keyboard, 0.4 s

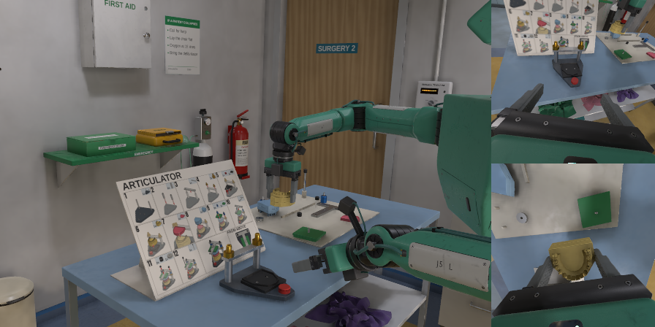R 126 395 1369, 0 100 1, 82 1 -57, 75. L 168 385 850, -42 50 76, 88 1 48, 110. Base. Camera 540, 1 21 98, 100 -3 0

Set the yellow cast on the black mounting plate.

R> a13 r8 s65 q16 x10 L> s1
